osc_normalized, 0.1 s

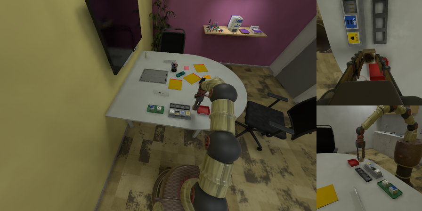R 755 -126 117, -1 0 -100, 100 -9 -1, 44. Camera 56 197 984, 61 6 -79, 9 -100 0

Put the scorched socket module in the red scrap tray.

[0.035, -0.145, -0.004, 0.000, -0.004, -0.003, 0.51]
